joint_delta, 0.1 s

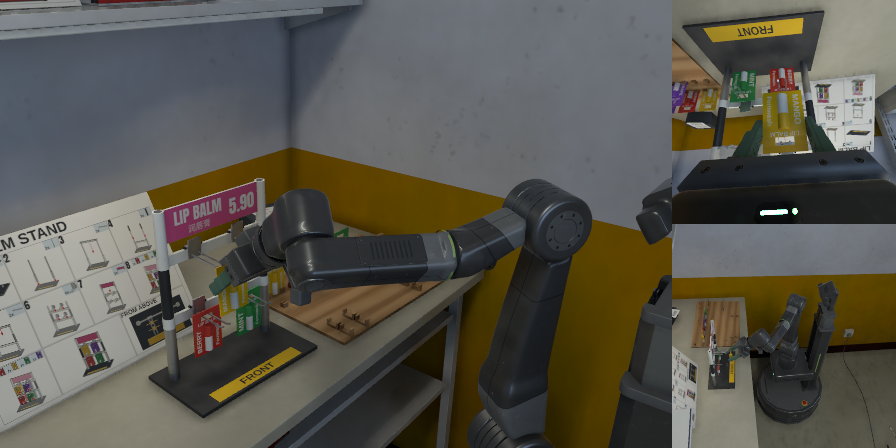R joints -55 6 80 -42 70 64, 469 254 222, 73 -5 -68, 6 100 0, 59. Torso joints 163. Base. Camera -225 885 708, 56 -73 -38, -79 -61 1

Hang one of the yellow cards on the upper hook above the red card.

R519510495494479498496 B500500500
